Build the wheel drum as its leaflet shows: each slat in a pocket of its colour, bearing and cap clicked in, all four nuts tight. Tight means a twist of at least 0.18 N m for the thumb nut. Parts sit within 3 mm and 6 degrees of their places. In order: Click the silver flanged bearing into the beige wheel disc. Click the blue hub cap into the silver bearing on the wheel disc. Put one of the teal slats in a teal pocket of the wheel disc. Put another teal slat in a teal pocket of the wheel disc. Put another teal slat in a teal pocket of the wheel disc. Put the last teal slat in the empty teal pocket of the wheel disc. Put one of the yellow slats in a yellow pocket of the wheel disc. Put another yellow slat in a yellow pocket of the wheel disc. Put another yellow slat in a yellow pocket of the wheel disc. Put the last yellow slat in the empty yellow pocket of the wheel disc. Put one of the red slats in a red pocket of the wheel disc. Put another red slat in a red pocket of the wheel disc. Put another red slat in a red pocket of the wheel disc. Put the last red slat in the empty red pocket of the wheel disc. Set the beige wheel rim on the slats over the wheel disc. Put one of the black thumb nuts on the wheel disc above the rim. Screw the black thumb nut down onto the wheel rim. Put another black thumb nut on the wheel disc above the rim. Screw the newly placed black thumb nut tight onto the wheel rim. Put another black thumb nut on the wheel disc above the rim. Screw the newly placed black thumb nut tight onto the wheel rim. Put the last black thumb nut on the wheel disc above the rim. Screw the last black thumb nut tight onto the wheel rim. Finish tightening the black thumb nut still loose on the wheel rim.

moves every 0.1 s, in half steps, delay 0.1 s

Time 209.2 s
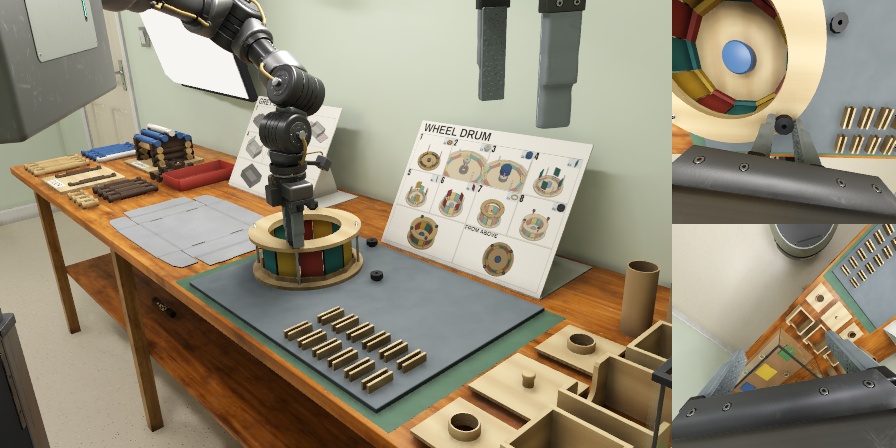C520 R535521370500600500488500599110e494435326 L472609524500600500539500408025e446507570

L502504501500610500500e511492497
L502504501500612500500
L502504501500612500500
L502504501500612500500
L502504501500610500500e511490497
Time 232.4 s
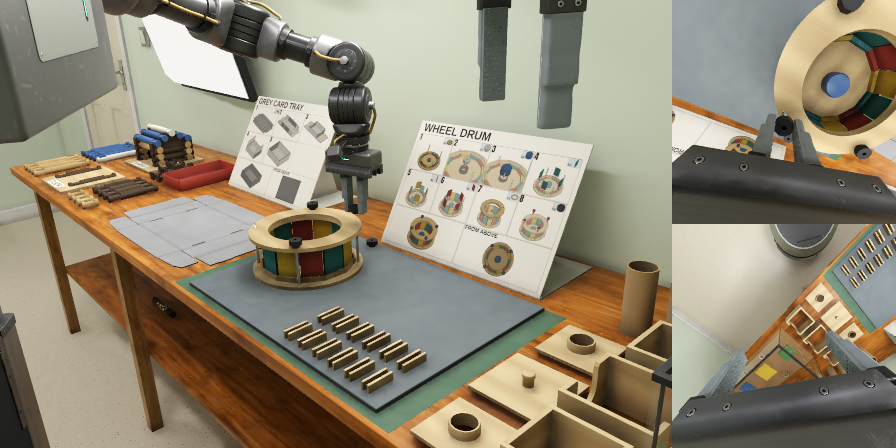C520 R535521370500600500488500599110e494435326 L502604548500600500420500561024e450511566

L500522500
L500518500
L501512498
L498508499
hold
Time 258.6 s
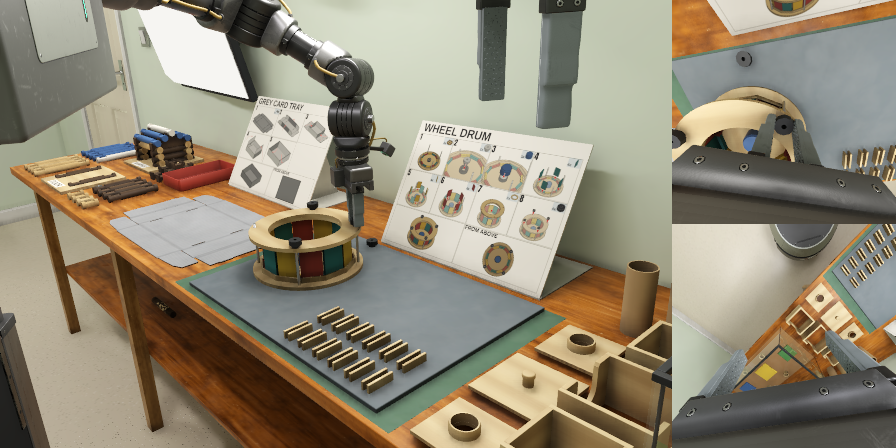C520 R535521370500600500488500599110e494435326 L502609548500600500520500402024e455504565

L500502500500614500510
L500502500500582500500
L500502500500538500500
hold
hold
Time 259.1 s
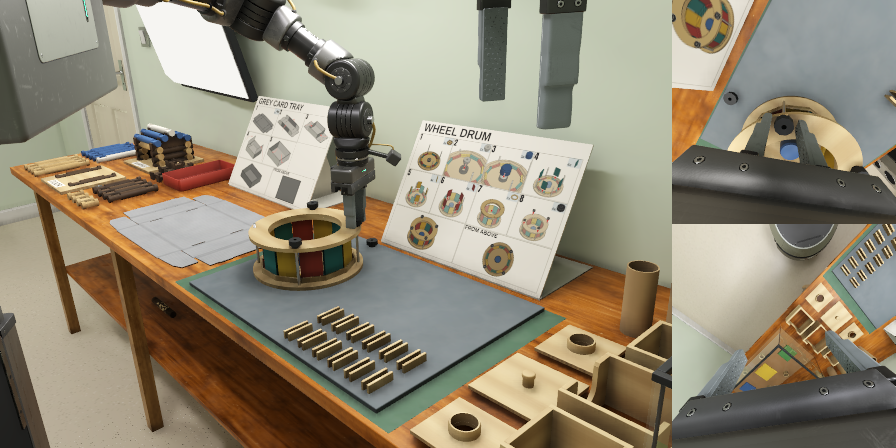C520 R535521370500600500488500599110e494435326 L502610548500600500454500411034e458501564

L501498498500488500500
L500498500500474500500
L500498500500444500500
L499498502500414500500
L498500499500398500500
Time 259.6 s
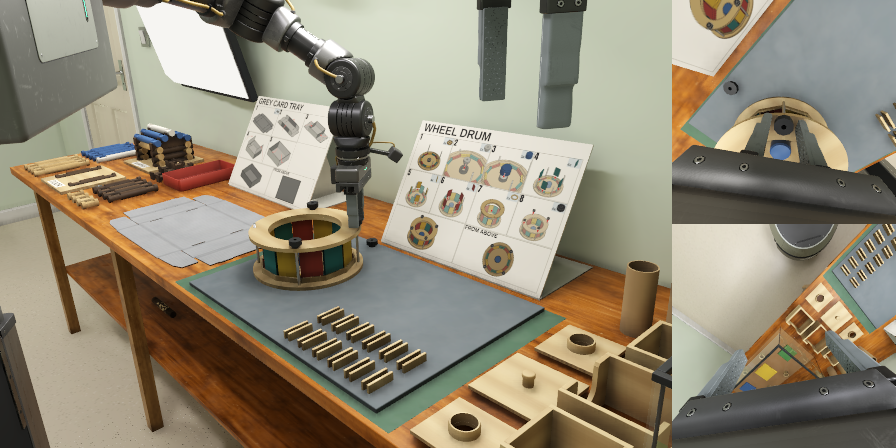C520 R535521370500600500488500599110e494435326 L502609548500600500482500402034e457502565

L498500499500392500500
L500500500502392501500e494514499
L500500500502392501500
L500500500500392500500
L497500501500392500500
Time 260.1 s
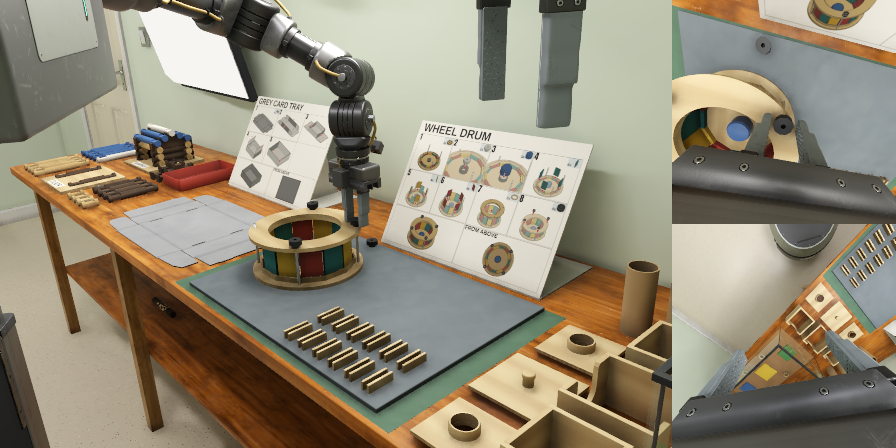C520 R535521370500600500488500599110e494435326 L502609548500600500571500430034e454506565

L500500500500390500500
L500500500500392500500
L500500500500392500500e497514498
L500500500500392500500
L501500498500392500500
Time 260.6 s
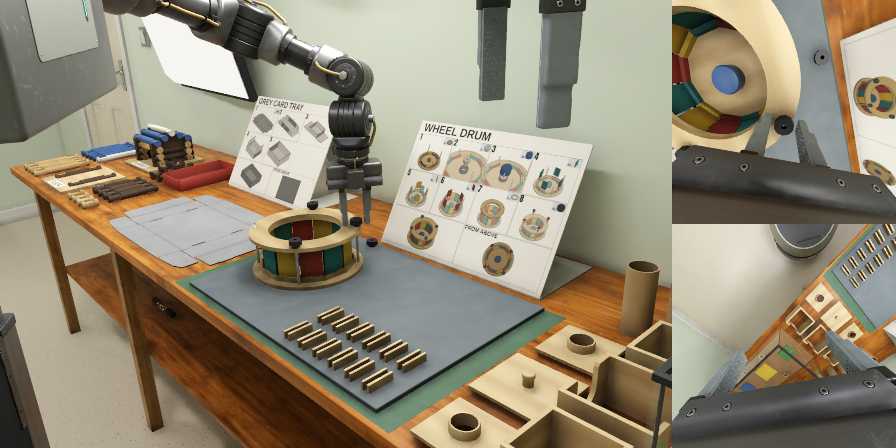C520 R535521370500600500488500599110e494435326 L502609548500600500598500521034e452510565

L500500500500390500500
L500500500500390500500
L498500499500392500500e495512497
L500500500500392500500
L500500500500392500500
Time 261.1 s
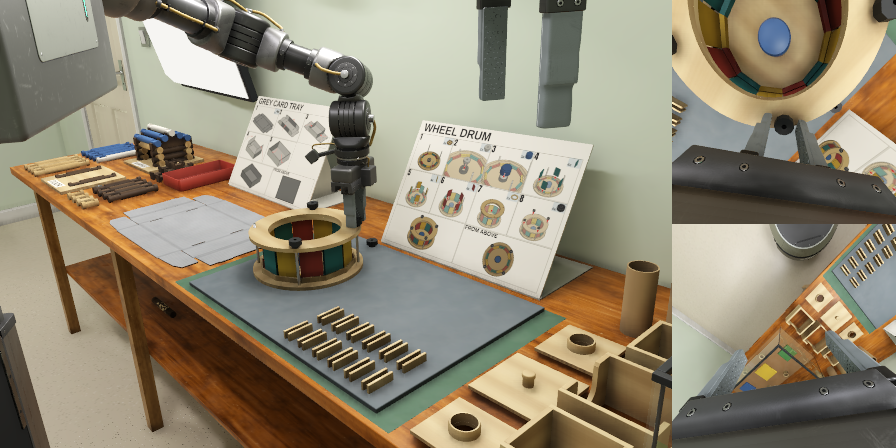C520 R535521370500600500488500599110e494435326 L502609548500600500536500593034e450514565

L500500500500422500500
L498500499500466500500
hold
hold
L500500500500494500500
